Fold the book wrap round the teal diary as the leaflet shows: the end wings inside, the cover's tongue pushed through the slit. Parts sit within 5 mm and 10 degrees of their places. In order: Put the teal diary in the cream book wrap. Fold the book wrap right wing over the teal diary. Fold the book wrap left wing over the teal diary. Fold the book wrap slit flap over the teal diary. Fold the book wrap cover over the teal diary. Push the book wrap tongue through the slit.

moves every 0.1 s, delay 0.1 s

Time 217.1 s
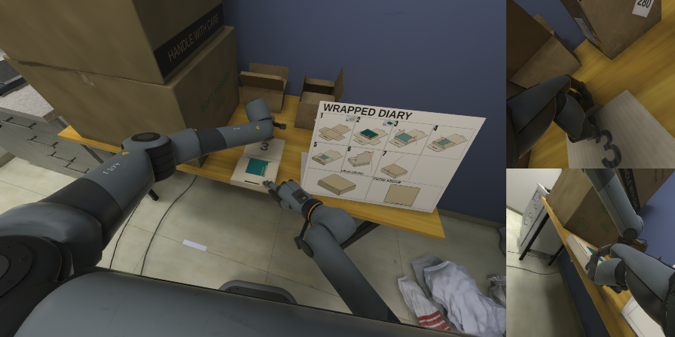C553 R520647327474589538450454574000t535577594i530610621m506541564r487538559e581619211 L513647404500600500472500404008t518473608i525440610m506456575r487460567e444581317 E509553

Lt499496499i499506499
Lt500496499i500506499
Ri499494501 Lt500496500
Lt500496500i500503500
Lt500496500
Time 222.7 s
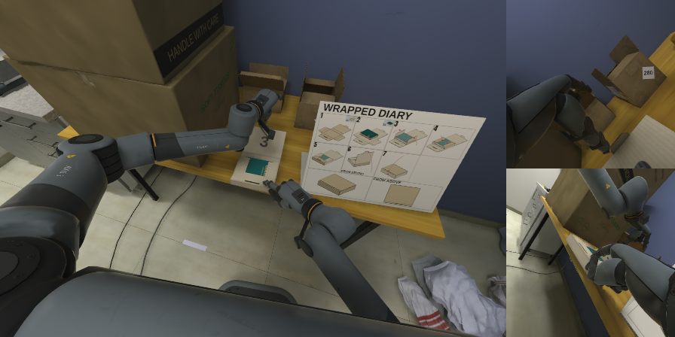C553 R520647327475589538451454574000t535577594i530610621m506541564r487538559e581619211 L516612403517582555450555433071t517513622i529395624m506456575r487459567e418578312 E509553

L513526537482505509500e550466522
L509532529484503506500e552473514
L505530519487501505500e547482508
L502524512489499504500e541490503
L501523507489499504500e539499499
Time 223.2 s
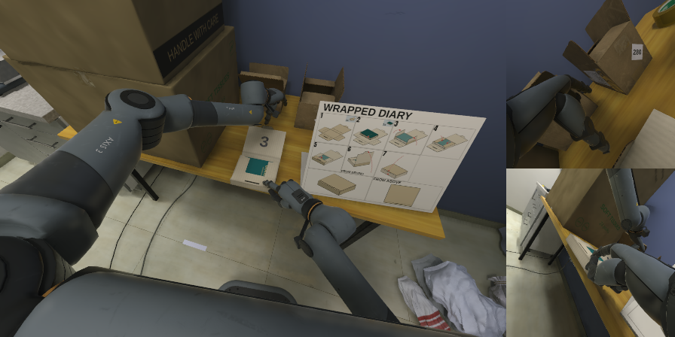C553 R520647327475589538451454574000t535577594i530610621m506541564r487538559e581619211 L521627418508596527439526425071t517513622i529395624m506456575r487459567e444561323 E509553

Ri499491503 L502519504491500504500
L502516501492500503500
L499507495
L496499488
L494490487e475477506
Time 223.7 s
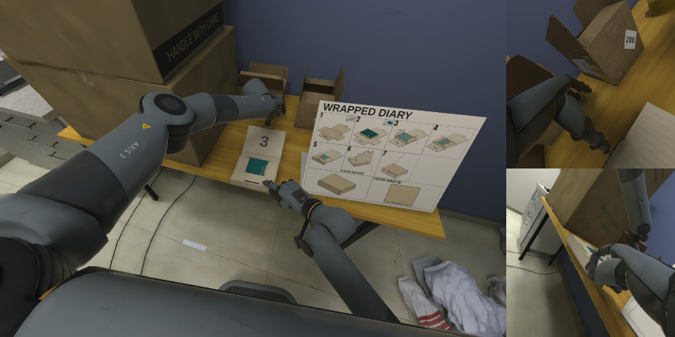C553 R520646327474589538451454574000t535577594i530610621m506541564r487538559e581619211 L521635417504599514439513422071t517513622i529395624m506456575r487459567e457562322 E509553

L496485487499500500500e479477504
L497483487e480478502
L496482485498500501500
L494480481496500501500
L492479475495500501500
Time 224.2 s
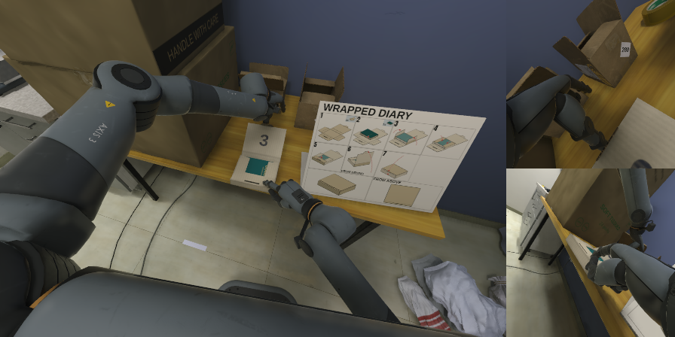C553 R520647327474589538451454574000t535577594i530610621m506541564r487538559e581619211 L519626409503599512439511422070t517512622i529395624m506456575r487459567e445550324 E509553

L490481467493500502500
L488485460490500503500
L488491458488500503500e480475493
L489497460488500503500
L490504464486500504500t500501499
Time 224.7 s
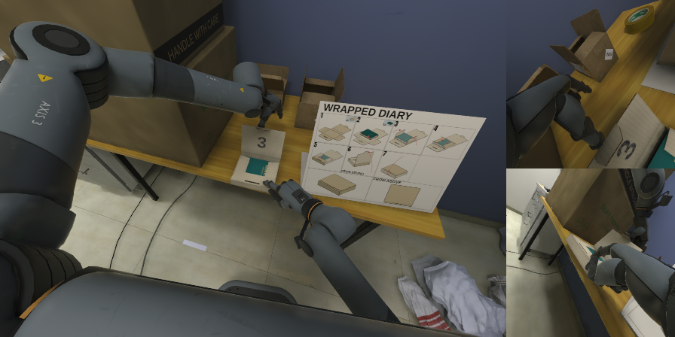C553 R520647327474589538451454574000t535577594i530610621m506541564r487538559e581619211 L513617389499600497439497421070t517512622i529395624m506456575r487459567e432537321 E509553

L490509468484501505500
L491515472481500506500t500502499
L493520475478500507500t500501500
L495525481473500508500
L496528487468500509500
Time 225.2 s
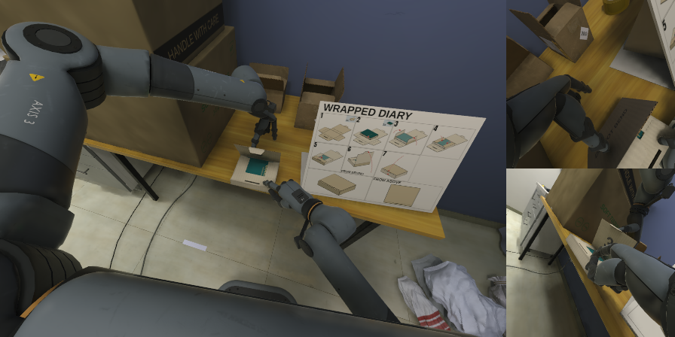C553 R520647327475589538451454574000t535577594i530610621m506541564r487538559e581619212 L508625371489592463441464428070t517512622i529395624m506456575r487459567e430537321 E509553

L498525488472500508500
L499517489485500504500t500500499
R500504497e500500500 L497509490498500501500e498499500
R499503494e497500497 L495505488508500499500t501498500
R498502492 L495504488514500497500t501497501
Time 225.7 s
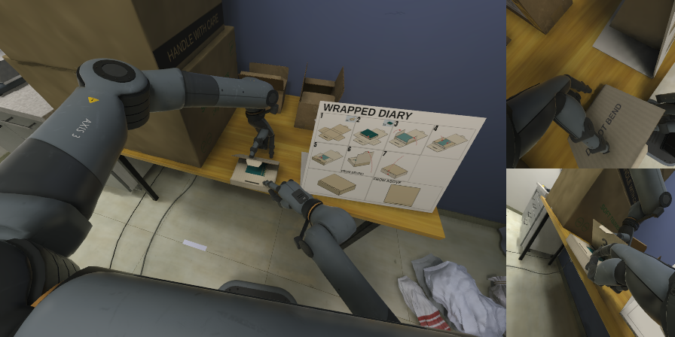C553 R520646327475589538451454574000t535577594i530610621m506541564r487538559e581619211 L506634364482576437445439443070t517513621i529395624m506456575r487459567e442549323 E509553

R498502492 L496505489516500495500t501496501
R498502492 L497505491516500495500t501496501
R498502493i499492502 L498505493515500495500t501497501
R499502495 L498505495514500495500
R500501496 L499505496511500496500
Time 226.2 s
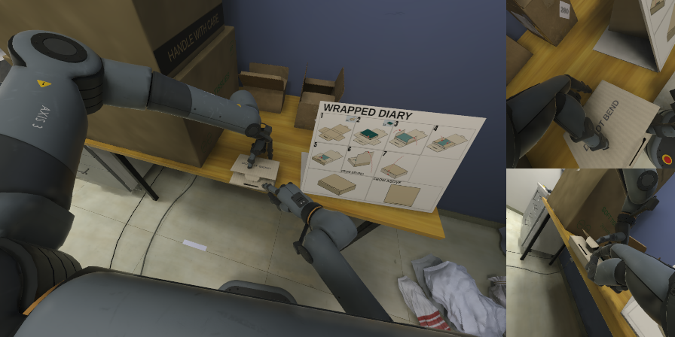C553 R519645323475589538450455574000t535577594i529608621m506541564r487538559e580619208 L504637360488592462441463429066t518508622i529395624m506456575r487459567e429539321 E509553

R499501496 L500503497506500498500e496495498
R499500495500500500500 L500502498502500499500
R498502494502500501500
R495505492504500503500i500502500
R492509491505500504500i501506498
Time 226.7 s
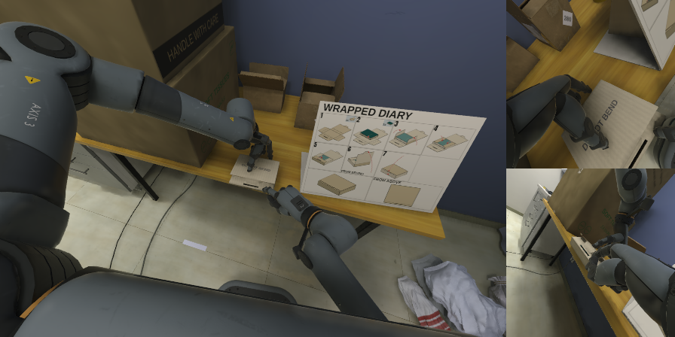C553 R518646321474588539451453573000t535577594i529602623m506541564r487538559e579618205 L504637359491595469439470426066t517508623i529395624m506456575r487459567e426537319 E509553

R490512493505500504500i501507498 Lt501499501
R490515497505500503500 Lt501498501
R492515503505500503500 Lt501499500
R495511507503500502500 Lt501500500
R497504508 Lt501499500
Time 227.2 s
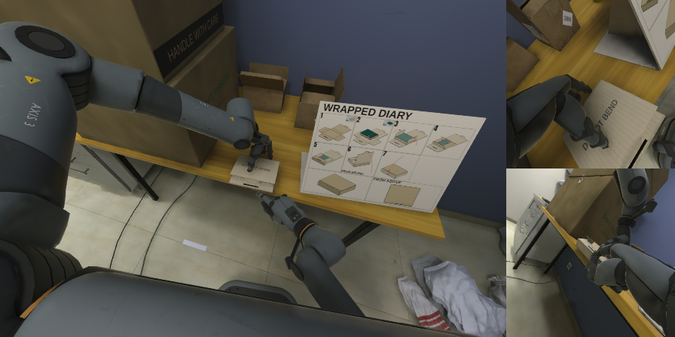C553 R513653320469582547454443569000t535577594i529609621m506541564r487538559e576618201 L504637359491595469439470426065t517507623i529395624m506456575r487459567e426537319 E509553

R499499508 Lt501499500
R500499506 Lt501499500
R501499504
R501499503500500500500i500503499 Lt502499501
hold
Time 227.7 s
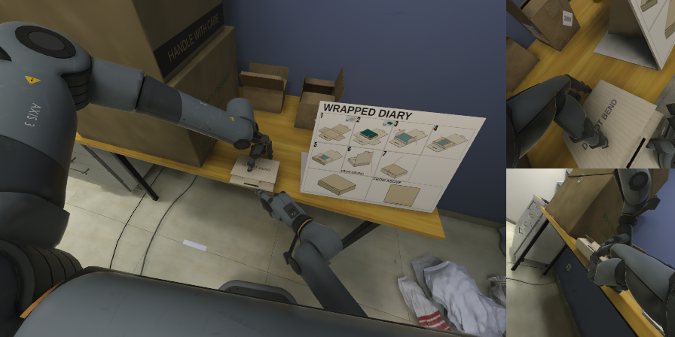C553 R512653323468582547454443568000t535577594i529607621m506541564r487538559e575619204 L504637359491595469439470426064t517506623i529395624m506456575r487459567e426537320 E509553

R501500502
Ri500505498 Lt502501499
Lt502500500
Ri501505498 Lt502501499
Ri501506498 Lt502501499
hold
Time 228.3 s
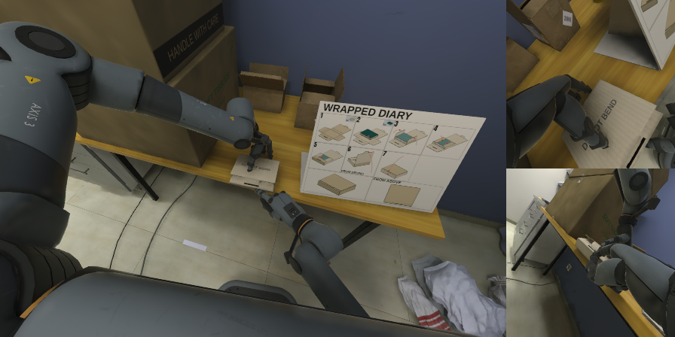C553 R513653323468582547454443568000t535577594i529608621m506541564r487538559e576619205 L504637359491595469439470426065t517507623i529395624m506456575r487459567e426537320 E509553

Lt502501500
hold
Ri501506498
Ri501506497
hold
Ri501507497
Ri501506497
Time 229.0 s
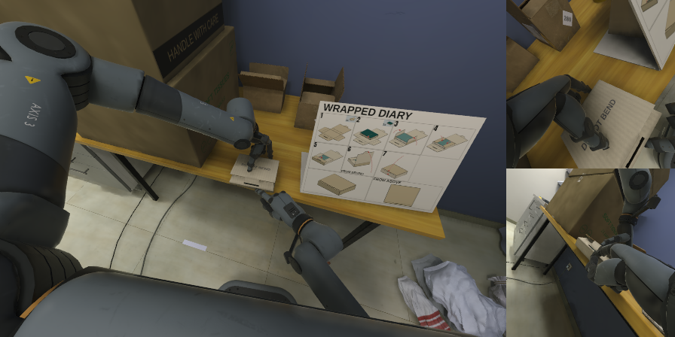C553 R513653323468582547454443568000t535577594i530610621m506541564r487538559e576619205 L504637359491595469439470426066t518508622i529395624m506456575r487459567e426537319 E509553

R500498501
hold
hold
Ri500504499
Lt501500500
hold
hold
hold
hold
hold
hold
Ri501505498
hold
hold
hold
hold
hold
Lt501500500
Lt501500500
Lt500499500
Lt500499500
hold
hold
Lt501500500
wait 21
Ri501504497
hold
hold
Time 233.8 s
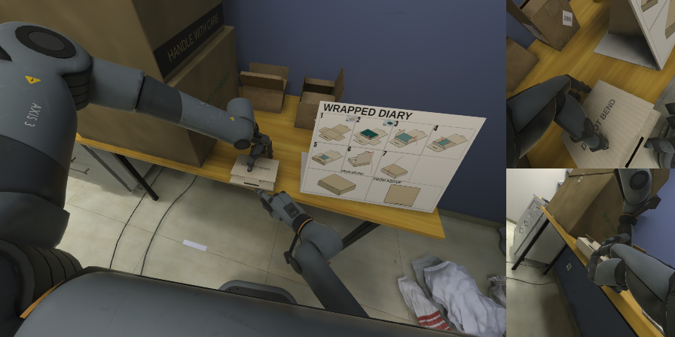C553 R513653323468582547454443568000t535577594i530610620m506541564r487538559e576619205 L504637359491595469439470426066t517508622i529395624m506456575r487459567e426537320 E509553

Ri500503499
Ri500504498
Ri500504499
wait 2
Ri500503499
hold
Ri500503499
Ri500503500
hold
Ri500504499
Ri501505498
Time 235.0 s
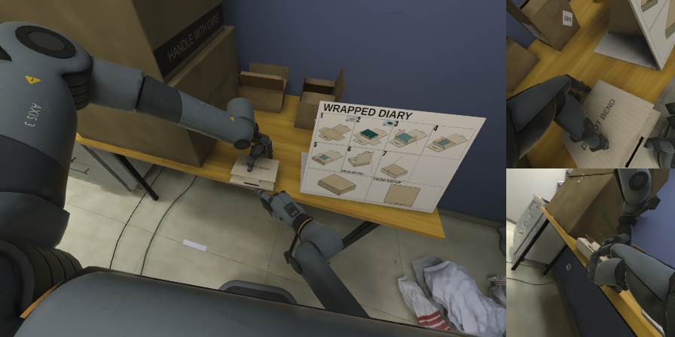C553 R513653323468582547454443568000t535577594i529609621m506541564r487538559e576619205 L504637359491595469439470426066t517508622i529395624m506456575r487459567e426537320 E509553

Ri501506498
hold
Ri501506497
Ri501507497
Ri501507496
hold
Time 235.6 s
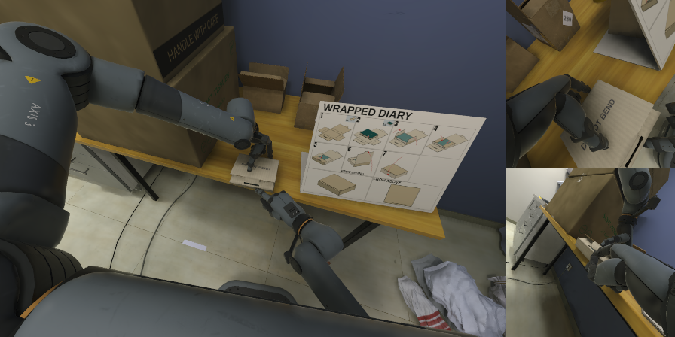C553 R513653323468582547454443568000t535577594i530610621m506541564r487538559e576619205 L504637359491595469439470426066t517508622i529395624m506456575r487459567e426537319 E509553

L499501500501500500500
Ri500503498 L499502499503500499500
Ri500502499 L499503498505499499500
Ri500501499 L499504498506499498500
R500500501 L499504498505500498500
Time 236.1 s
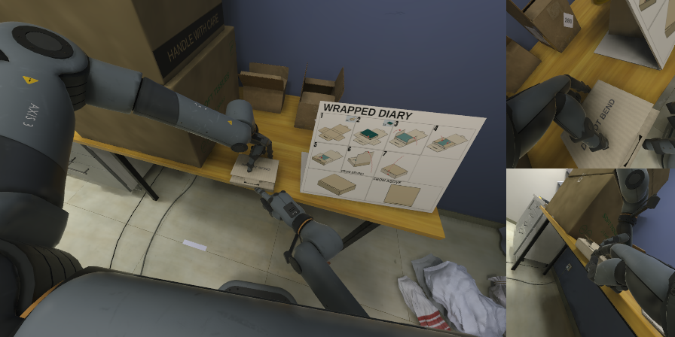C553 R513653323468582547454443568000t535577594i530613619m506541564r487538559e576619205 L504638359492596473439474425066t517508622i529395624m506456575r487459567e425537319 E509553

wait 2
Ri500501500
Ri500501500
Lt502500500
Ri500501500
Ri500500501
Ri500499501
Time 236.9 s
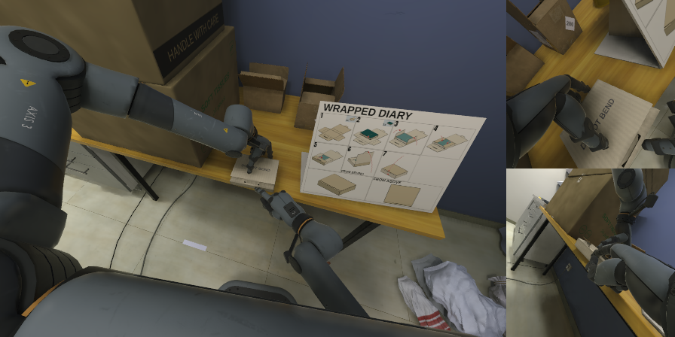C553 R513653323468582547454443568000t535577594i530612619m506541564r487538559e576619205 L504638358493597477439478424066t518508622i529395624m506456575r487459567e423538319 E509553

hold
hold
hold
hold
hold
hold
Ri500499500 Lt501500500
hold
Ri500499500
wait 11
Lt500500501
hold
hold
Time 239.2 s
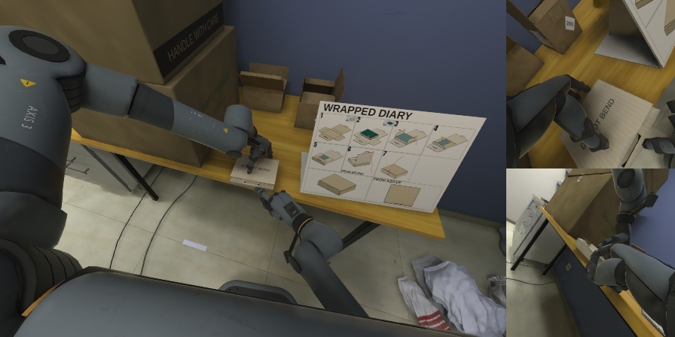C553 R513653323468582547454443568000t535577594i530610620m506541564r487538559e575619205 L504638358493597477439478424066t518508622i529395624m506456575r487459567e423538319 E509553

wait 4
Lt501500500
Lt501499500
Lt501498500
Lt501498501
Lt500501500
Lt501499500
Lt501501499
Lt501500500
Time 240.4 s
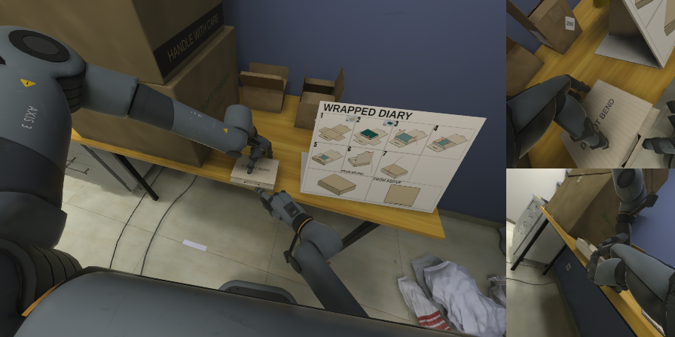C553 R513653323468582547454443568000t535577594i530610620m506541564r487538559e575619205 L504638358493597477439478424065t518508622i529395624m506456575r487459567e423538319 E509553

hold
hold
hold
hold
hold
hold
hold
hold
Lt500499500
hold
hold
hold
hold
hold
hold
hold
hold
hold
hold
Lt501500500
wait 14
Lt500500501
Lt499500500
Lt500500499
Lt500500499
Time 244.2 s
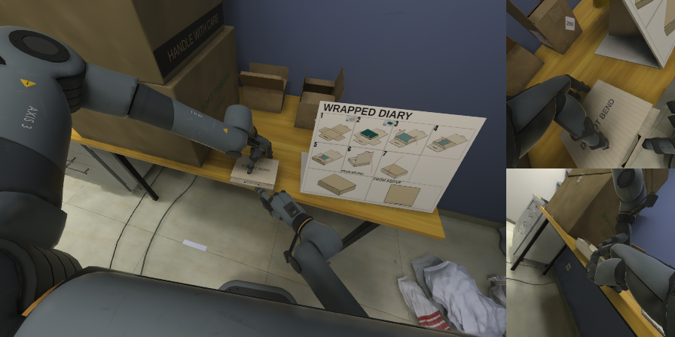C553 R513653323468582547454443568000t535577594i530610620m506541564r487538559e575619205 L504638358493597477439478424066t517508622i529395624m506456575r487459567e423538319 E509553

R501500501 L499502500501500500500
R501501502
R501502503 L499501499501500499500
L499502500502500499500
hold
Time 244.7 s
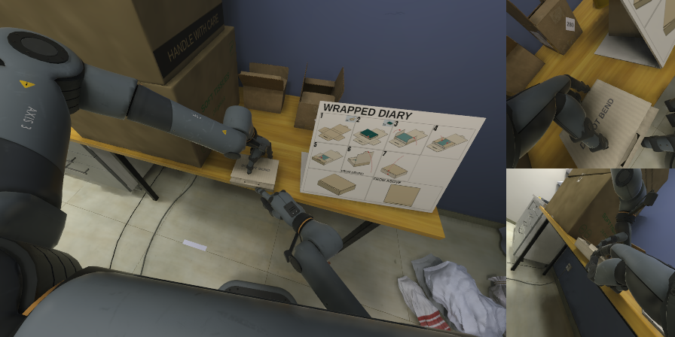C553 R513653324468582547454443568000t535577594i529610621m506541564r487538559e576619206 L504638358494597478439479424066t517508622i529394624m506456575r487459567e422538319 E509553

hold
hold
Ri500501500
hold
Lt501500500i500501500
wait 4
L499502499
hold
Li500499500
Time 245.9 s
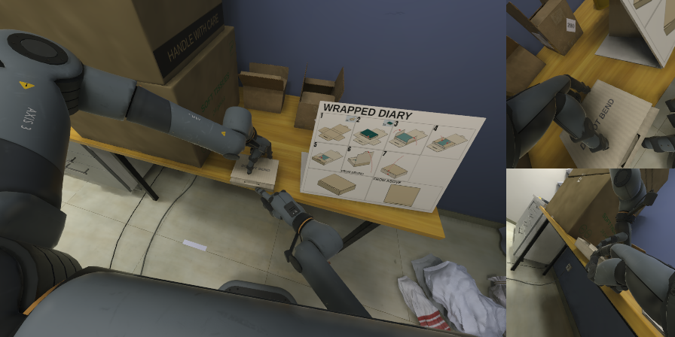C553 R513653324468582548454443568000t535577594i529610621m506541564r487538559e576619206 L504638358494598479439480424066t518509621i529396624m506456575r487459567e422538318 E509553

hold
Ri500502499 Li500498500
Lt501500501
hold
hold
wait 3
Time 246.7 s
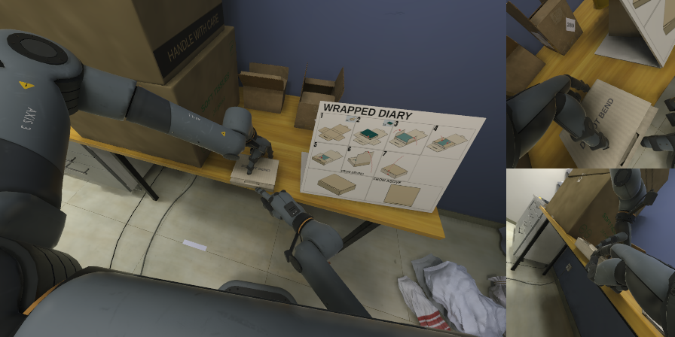C553 R513653324468582548454443568000t535577594i530610621m506541564r487538559e576619206 L504638358494598479439480424066t518508622i529394623m506456575r487459567e422538319 E509553

hold
hold
Lt500499500
hold
hold
Li500502501
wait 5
Lt501500500
hold
hold
Li500502501
hold
hold
Lt500499500
hold
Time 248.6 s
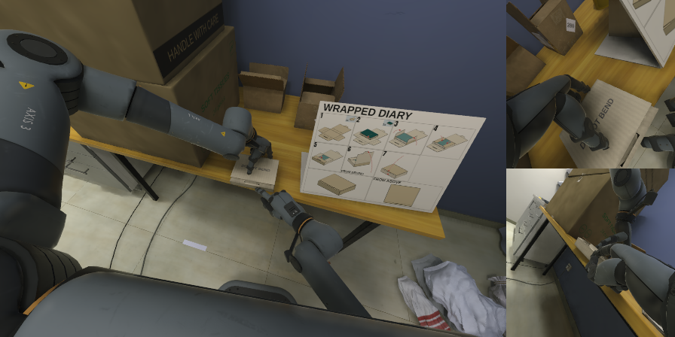C553 R513653324468582548454443568000t535577594i530610621m506541564r487538559e576619206 L504638358494598479439480424066t518508622i529395624m506456575r487459567e422538318 E509553

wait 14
Ri500501500
hold
hold
hold
hold
Ri500502499
hold
hold
hold
hold
hold
hold
hold
hold
hold
hold
hold
hold
hold
Ri500501499
hold
hold
hold
hold
Ri500500501
Ri500499500
Ri500501500
hold
Ri500501500
Ri500502499
hold
hold
hold
hold
hold
hold
hold
hold
hold
Ri500502500
hold
hold
Ri500503499
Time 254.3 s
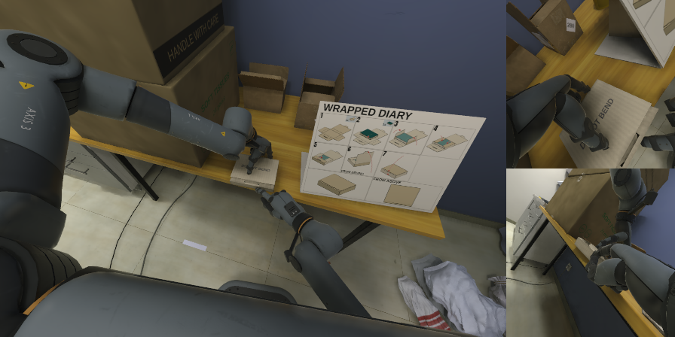C553 R513653324468582547454443568000t535577594i529609621m506541564r487538559e576619206 L504638358494598479439480424066t518508622i529395624m506456575r487459567e422538318 E509553

hold
R500499502i500504498
R501498504 L499502499
R501498504
hold
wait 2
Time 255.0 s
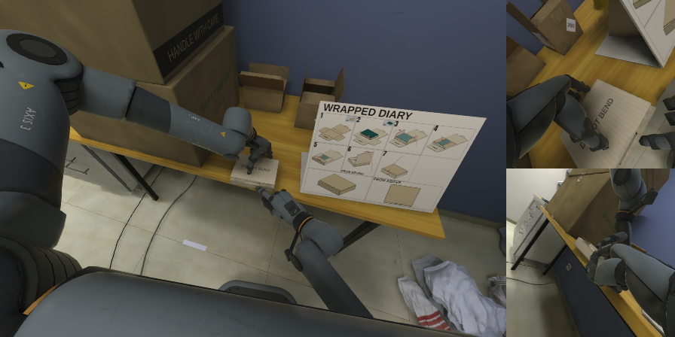C553 R513653324468582547454443568000t535577594i529609621m506541564r487538559e577619206 L504638358494598479439480423066t517508622i529394624m506456575r487459567e421538318 E509553

hold
Ri501505498
hold
hold
Li500503500
hold
Ri501506498
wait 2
Ri501507497
hold
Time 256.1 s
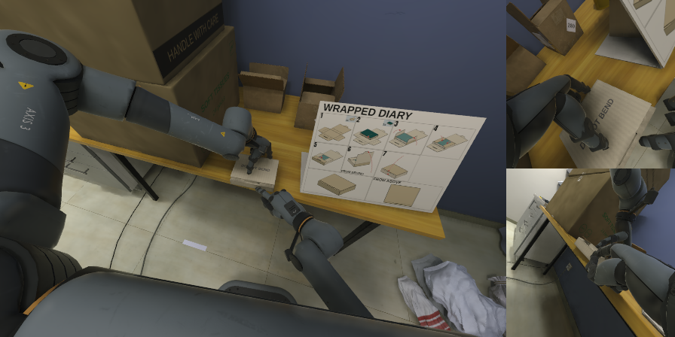C553 R513653324468582547453443568000t535577594i530610621m506541564r487538559e577619206 L504638358494598480439480423066t517508622i529395624m506456575r487459567e421538318 E509553

hold
Ri501507496
Li500501500
hold
Ri501505497
Li500500499
Ri500504498
Li500499499
Li500499499
Li500498498
Lt501500500
hold
Ri500504499 Li500498498
hold
Li500497498
Ri500504499
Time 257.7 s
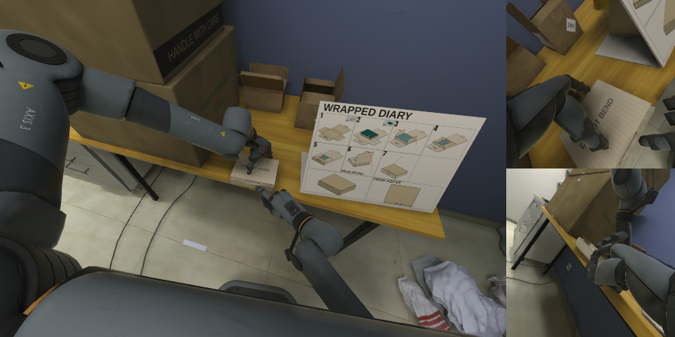C553 R513653324468582547453443568000t535577594i530610620m506541564r487538559e577619206 L504638358494598479439480424067t517508622i529394623m506456575r487459567e421538318 E509553

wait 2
Li500497498
Li500497498
Li500497498
Li500497498
Li500497498
Li500497498
Li500497498
Li500497498
Li500497498
Li500497498
Li500497498
Li500497498
Li500497498
Li500497498
Li500497498
Li500497498
Li500497498
Li500497498
Li500497498
Li500497498
Li500497498
Li500497498
Li500497498
Li500497498
Li500497498
Li500497498
Ri500504499 Li500497498
Li500497498
Li500497498
Ri500503498 Li500497498
Ri500502498 Li500497498
Ri500503498 Li500497498
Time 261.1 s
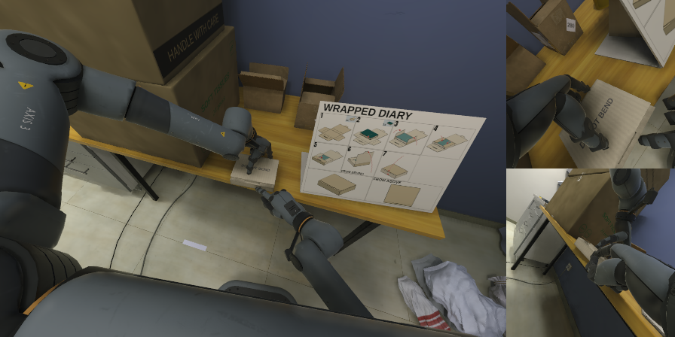C553 R513653325468582547454443568000t535577594i529610621m506541564r487538559e577619206 L504638358494598479439480424067t518508622i529393623m506456575r487459567e421538318 E509553

Ri500504498 Li500497498
Li500497498
Li500497498
L500502499501500500500i500497498
L500503499502500500500i500497498
L499504498503500499500i500497498
L499504498504500499500i500497498
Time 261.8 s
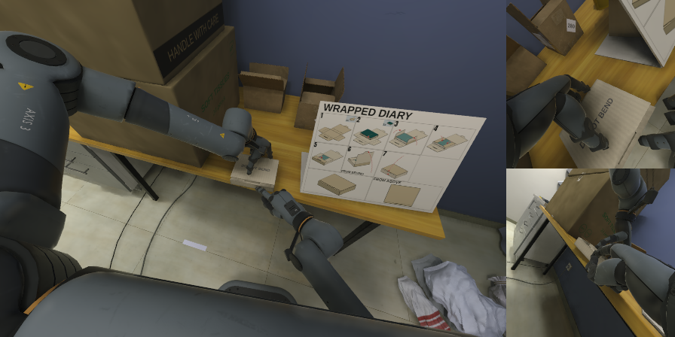C553 R513653325468582547454443568000t535577594i530610620m506541564r487538559e577620206 L504639358494598481439481423067t518508622i529393623m506456575r487459567e421539318 E509553

R500498502 L499504498505500499500
Ri500503499 L499505498506500498500e493509498
L499506498506500498500e493510498
L499507498506500498500e490514497
L498509498i500497498e490516497
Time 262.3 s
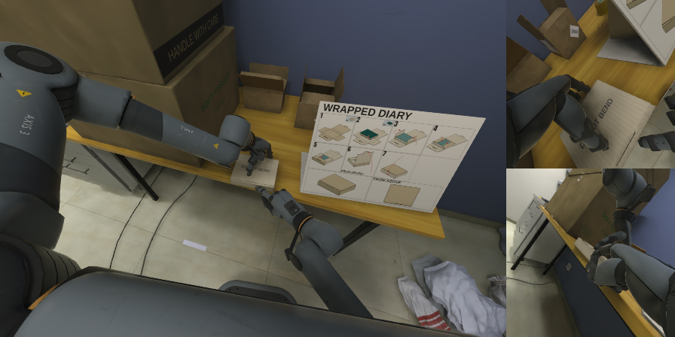C553 R513653325468582547454443568000t535577594i530610620m506541564r487538559e577620207 L504639358496599490438490422068t517509622i529393623m506456575r487459567e418542318 E509553

Lt503499501i500498499e493512498
Li500499500
Ri500503499 Li499500500
hold
Lt504499500i500501500
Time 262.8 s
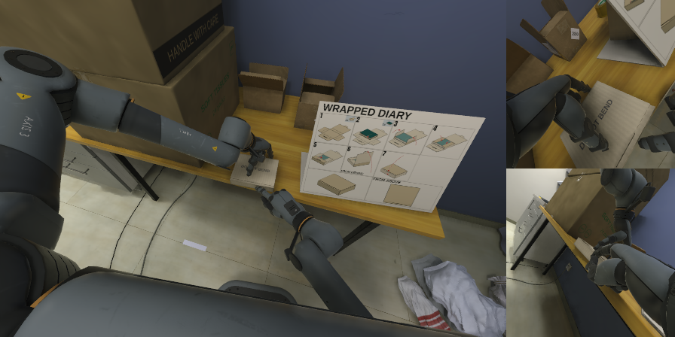C553 R513653325468582547454443568000t535577594i530610620m506541564r487538559e576620207 L504638358497600492438492422068t516510622i529393623m506456575r487459567e417543317 E509553

hold
Ri500503500
Lt505499501
Ri500504499 Li500502501
Ri500503498 Li500501501
R500499503
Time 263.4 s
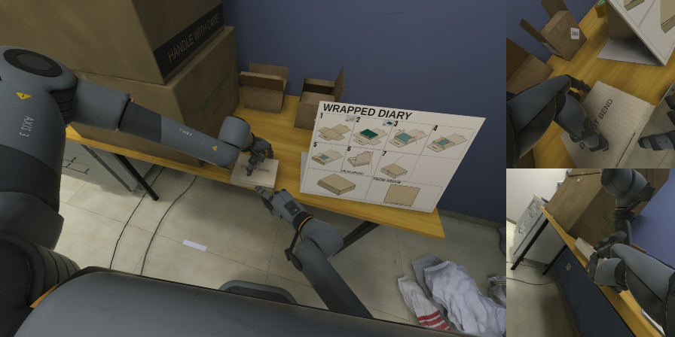C553 R513653325468582547454443568000t535577594i529610622m506541564r487538559e577620207 L504638358497600492438491422068t517510622i529394623m506456575r487459567e417543317 E509553

hold
Ri500503498 Lt505499500
Ri500504498
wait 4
Li500501501
hold
hold
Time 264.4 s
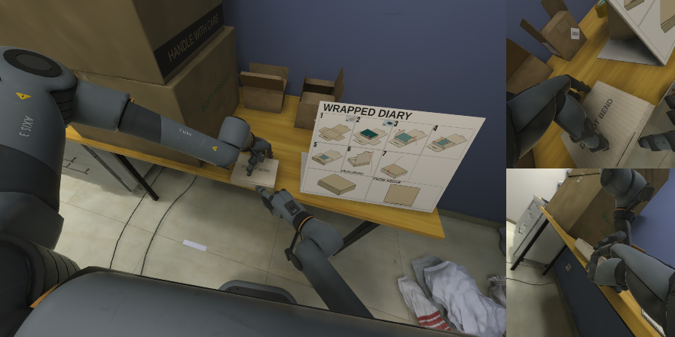C553 R513653325468582547454443568000t535577594i530610621m506541564r487538559e577620207 L504638358497600492438492422068t517510622i529394624m506456575r487459567e417543317 E509553

hold
hold
hold
Ri500504498
Li500502501
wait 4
Ri500503499
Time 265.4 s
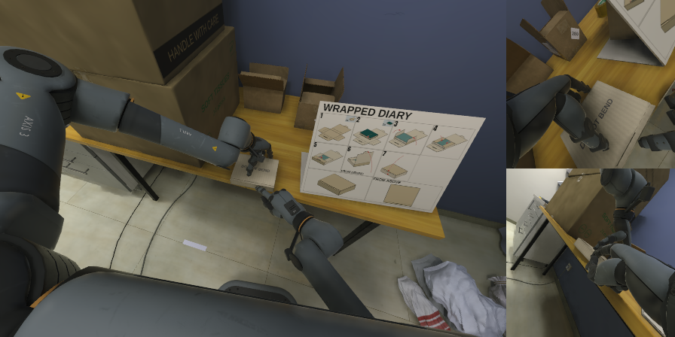C553 R513653325468582547454443568000t535577594i530610620m506541564r487538559e577620207 L504638358497600492438492422068t517510621i529394624m506456575r487459567e417543317 E509553

hold
hold
hold
hold
Lt505499500
hold
hold
Lt505499501
hold
hold
hold
hold
hold
hold
hold
Ri500503499
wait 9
Li500501500
hold
hold
hold
hold
hold
hold
hold
Li500499500
hold
hold
R500500502 L498509499499499500500
R500500501 L499507501495499501500t504499500
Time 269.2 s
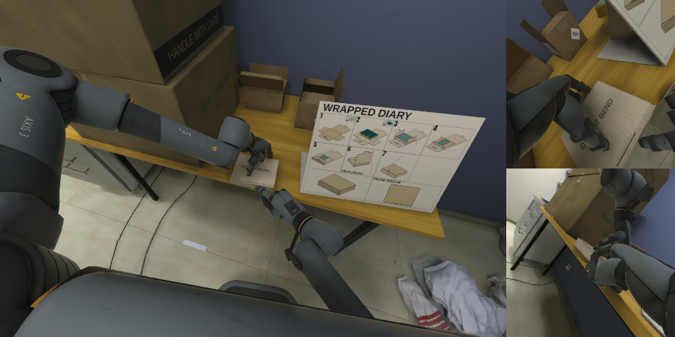C553 R513653325468582547454443568000t535577594i530610621m506541564r487538559e577620207 L504638358497600492438492422068t518510622i529395624m506456575r487459567e417543317 E509553

R499500498 L500504504493499501500
R498500496 L501499506494500501500
R498500495i500499500 L501496506
Ri500498501 Lt498502501
R500500499i500498501 Lt496503500
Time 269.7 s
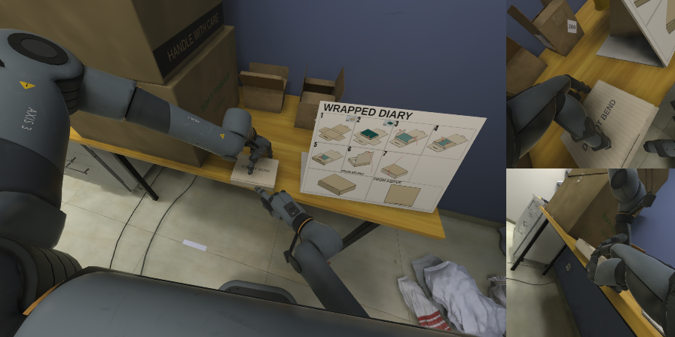C553 R513653323468582547454443568000t535577594i530612620m506541564r487538559e575619204 L504638359494598482438482423067t521509622i529395624m506456575r487459567e422538318 E509553

Lt496503500
Ri500499500
hold
hold
R501500497 L500495500
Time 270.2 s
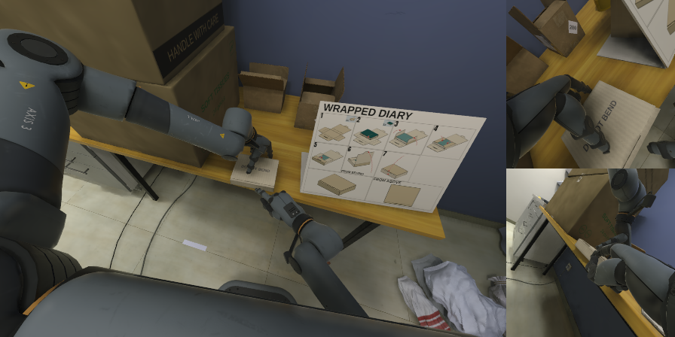C553 R513653323468582547454443568000t535577594i530610620m506541564r487538559e576619204 L504638360495598483438483423070t517513622i529395624m506456575r487459567e422538318 E509553

R503499492 L499487501
R509498485501500501500 L495478499502500498500e490485493
R516498479502501501500 L489472496507501495500
R522499476502501501500 L482474491512502492500e453506477
R527501476503501502500 L476481487517503488500e439527467
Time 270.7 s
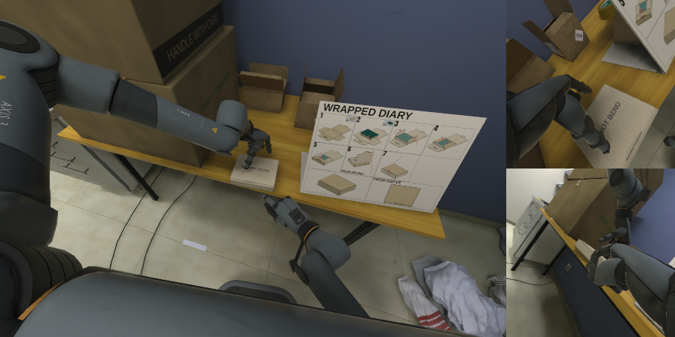C553 R517652317468581549455442568000t535577594i530610620m506541564r487538559e579615198 L502629359498599488437489423070t517513622i529395624m506456575r487459567e415534315 E509553

R529502478503502502500 L473486486520503486500
R529503480503502502500 L473487485520503485500
R523502484503501502500 L477490486517503487500
R516501489 L483494489513502491500
R509501494 L490498494507501495500
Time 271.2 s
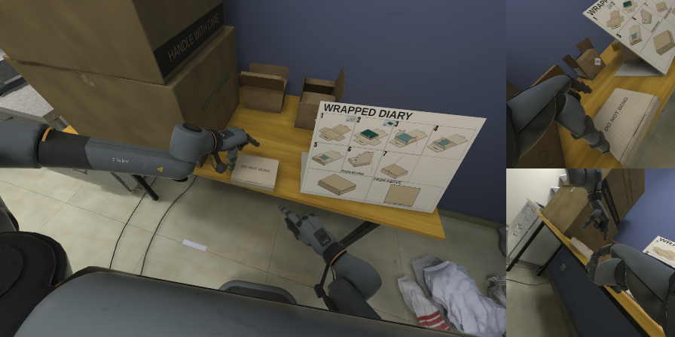C553 R532652306466577554459436565000t535577594i530610620m506541564r487538559e591602188 L489620353521595522436530429070t517513622i529395624m506456575r487459567e387548293 E509553

L496501498502501498500
L500501500
L501501500500500500500
L500500500
hold
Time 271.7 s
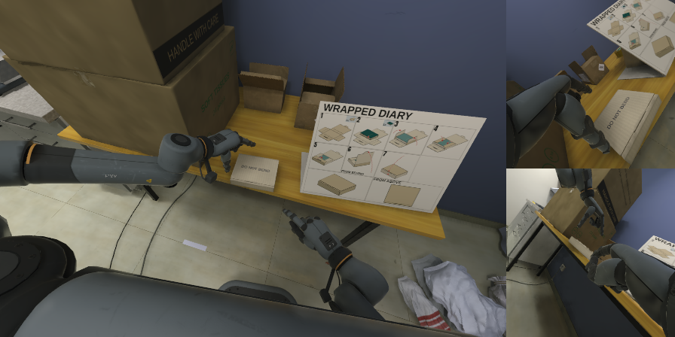C553 R534652304466577554459436565000t535577594i530610620m506541564r487538559e592600187 L487619352525593527436537432070t517513622i529395624m506456575r487459567e384551288 E509553

hold
hold
L500500499
hold
L500499499
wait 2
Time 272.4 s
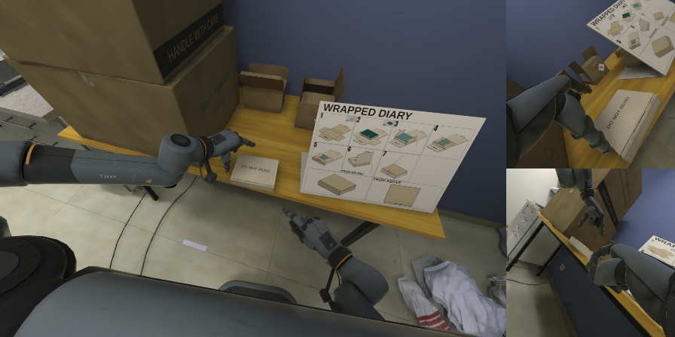C553 R534652304466577554459436565000t535577594i530610620m506541564r487538559e592600187 L487619351525593527436537432070t517513622i529395624m506456575r487459567e383551288 E509553

hold
hold
hold
hold
hold
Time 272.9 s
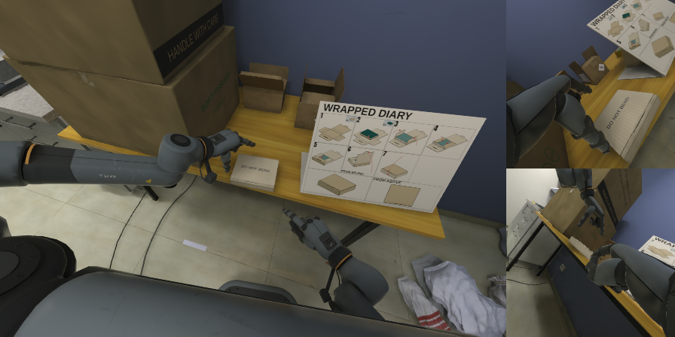C553 R534652304466577554459436565000t535577594i530610620m506541564r487538559e592600187 L487619351525593527436537432070t517513622i529395624m506456575r487459567e383551288 E509553

hold
hold
hold
hold
hold
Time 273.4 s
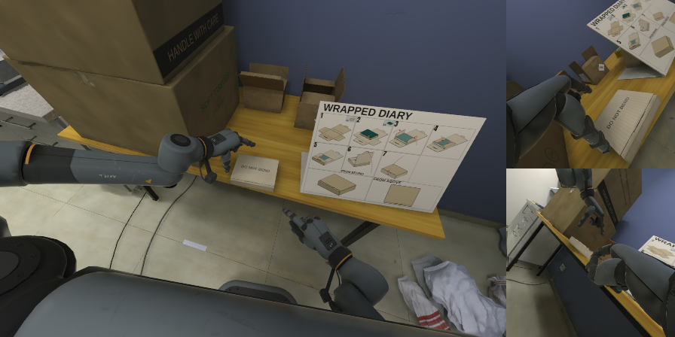C553 R534652304466577554459436565000t535577594i530610620m506541564r487538559e592600187 L487619351525593527436537432070t517513622i529395624m506456575r487459567e383551288 E509553

done
